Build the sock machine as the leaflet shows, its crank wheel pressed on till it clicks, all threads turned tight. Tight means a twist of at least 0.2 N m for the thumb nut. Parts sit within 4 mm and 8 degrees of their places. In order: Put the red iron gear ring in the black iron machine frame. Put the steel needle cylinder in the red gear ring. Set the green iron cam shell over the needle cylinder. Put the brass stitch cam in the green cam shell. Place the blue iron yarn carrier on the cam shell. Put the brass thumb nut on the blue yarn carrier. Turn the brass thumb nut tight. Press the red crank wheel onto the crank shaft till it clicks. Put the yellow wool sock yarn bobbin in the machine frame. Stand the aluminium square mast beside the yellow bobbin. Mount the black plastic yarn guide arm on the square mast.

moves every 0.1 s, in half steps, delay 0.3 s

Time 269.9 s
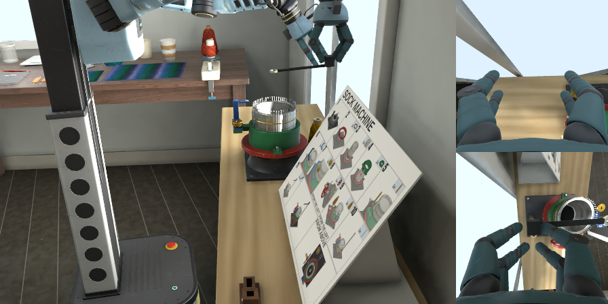C525 R562567535497597478400498503032t519475630i519523631m481518631r481483630e495507511 L567581599555583498498499400100t519558631i519442631m481442631r481558631e479543650

R498460507
R497432509499500498500r500499500
R496412508
R489410493
R481418468
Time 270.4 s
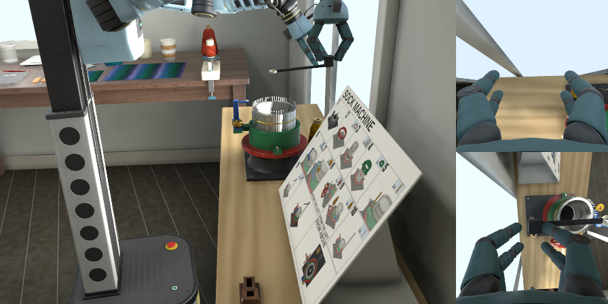C525 R562564535497597478400497503029t519477631i519523631m481523631r481478631e495505512 L567581599555583498498499400100t519558631i519442631m481442631r481558631e479543650

R472434442
R466452421
R459468408
R456480405
R456492405
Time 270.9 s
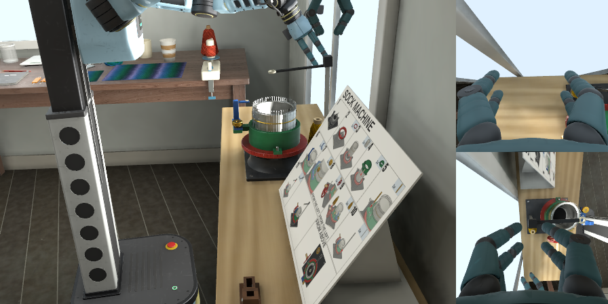C525 R559547530498597478400499503029t519477631i519523631m481523632r481477631e491499507 L567581599555583498498499400100t519558631i519442631m481442631r481558631e478543650

R457506407e461500426
R461518412
R464524423
R473522444
R481514468
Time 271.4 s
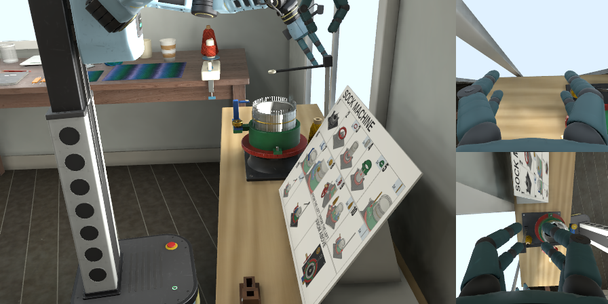C525 R551545510498598478400499502029t519477631i519523631m481523632r481477631e481497489 L567581599555583498498499400100t519558631i519442631m481442631r481558631e479543650

hold
hold
hold
hold
hold
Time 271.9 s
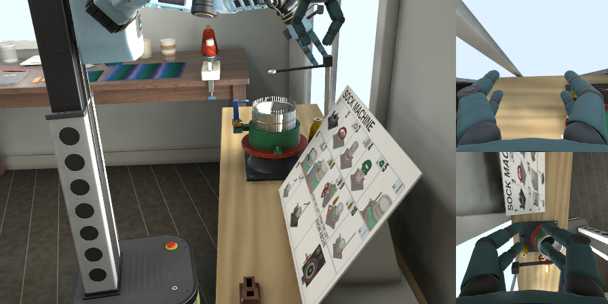C525 R547548500498597478400498503029t519477631i519523631m481523632r481477631e478499482 L567581599555583498498499400100t519558631i519442631m481442631r481558631e479543650

hold
hold
hold
hold
hold
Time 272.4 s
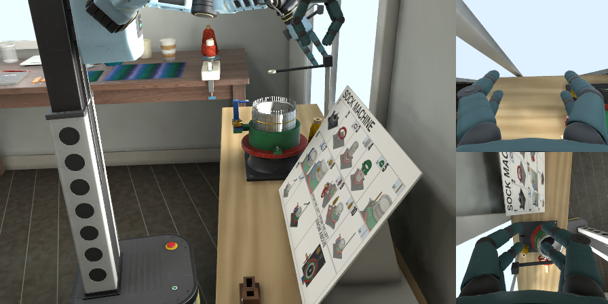C525 R547548500498597478400498503029t519477631i519523631m481523632r481477631e478499483 L567581599555583498498499400100t519558631i519442631m481442631r481558631e479543650

hold
hold
hold
hold
hold
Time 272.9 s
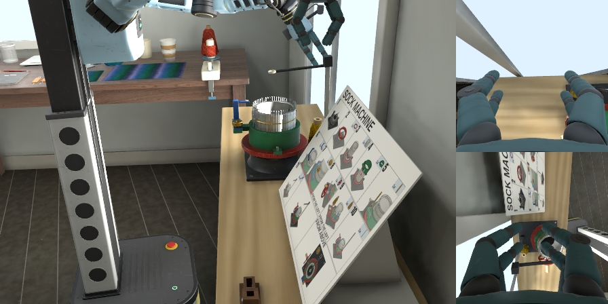C525 R547548501498597478400498503029t519477631i519523631m481523632r481477631e478499483 L567581599555583498498499400100t519558631i519442631m481442631r481558631e479543650

done
